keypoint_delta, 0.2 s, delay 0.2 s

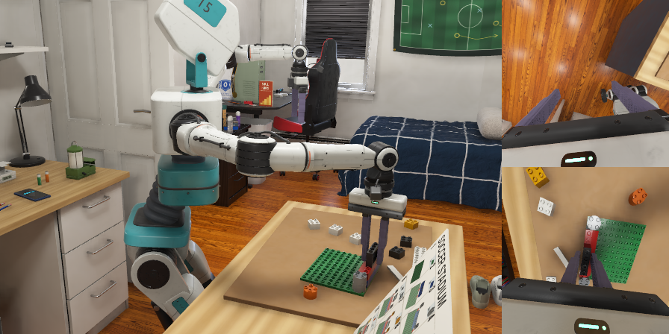R 310 539 1072, 0 100 0, -88 0 47, 26. L 198 343 1941, 0 100 0, 10 0 -99, 128. Base. Camera 610, 0 28 96, 100 -1 0

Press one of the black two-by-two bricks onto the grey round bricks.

R501460501510500494489500507 L500500500 B500500500
